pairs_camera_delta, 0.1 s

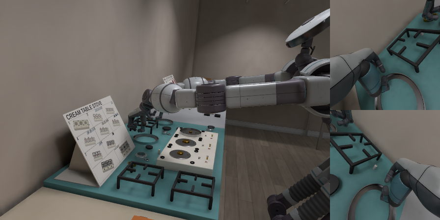R -77 67 1825, -6 97 25, -99 -3 -12, 3, tips 24 41 133, 27 75 135, 9 54 93. L -166 129 1503, -5 97 22, 83 17 -53, 4, tips 24 -41 133, 26 -76 135, 9 -54 93. Base. Camera 532, 8 -97 -24

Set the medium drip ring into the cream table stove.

R: position x=+0 y=-2 z=-1 rotation rx=+0.0 ry=+0.0 rz=+0.1 grip=-1 thumb thumb_x=+0 thumb_y=+0 thumb_z=+0 middle middle_x=+0 middle_y=+0 middle_z=+0 | L: position x=-6 y=+6 z=+4 rotation rx=+0.4 ry=+0.1 rz=+1.0 thumb thumb_x=+0 thumb_y=+1 thumb_z=+1 index index_x=+0 index_y=+0 index_z=+1 middle middle_x=+0 middle_y=+0 middle_z=+0 | base forward=+0 left=+0 turn_left=+0.0
